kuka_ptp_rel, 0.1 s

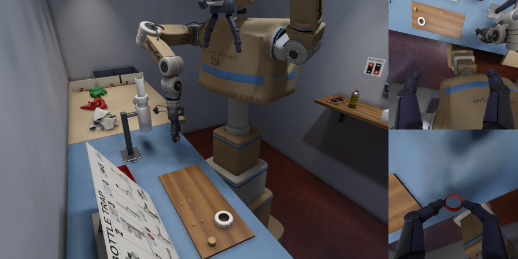R joints 98 -2 -118 97 -61 5 -37, 331 -65 82, 0 0 -100, -70 -71 0, 35, tips 0 -26 146, 0 26 146. L joints 157 13 -100 101 -84 64 -94, 254 128 471, 0 0 -100, 0 -100 0, 126, tips 0 75 146, 0 -74 147. Torso joints 601. Base. Camera 839 716 592, -55 -70 -46, -78 63 -3

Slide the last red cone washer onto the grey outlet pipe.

R: PTP_REL {A1 -0.08, A2 2.85, A3 0.06, A4 3.57, A5 2.01, A6 -2.66, A7 -1.63}
R: GRIP(20.2)
L: PTP_REL {A1 -0.01, A2 -0.04, A3 -0.04, A4 -0.05, A5 0.01, A6 0.00, A7 -0.03}
